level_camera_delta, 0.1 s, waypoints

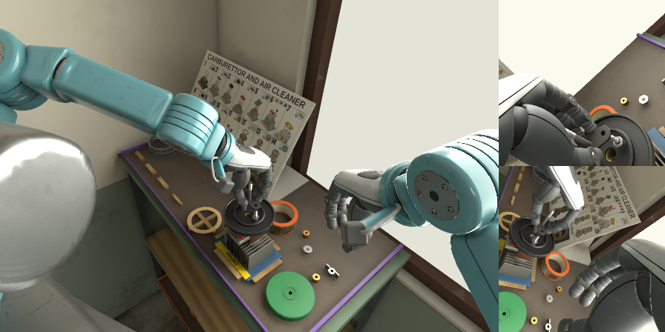R 147 355 283, 0 100 0, -16 0 99, 25, tips 15 27 124, 23 67 125, 6 67 125. L 18 434 423, 1 100 0, -78 1 -63, 13, tips 15 -32 124, 24 -60 125, 6 -60 125. Base. Camera 620, 2 64 77, 100 -4 0

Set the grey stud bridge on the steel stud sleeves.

R500501501500500500492t501507499i500495499m500496499 L502508499500500499487t501488496i499507498m500507497 B500500500
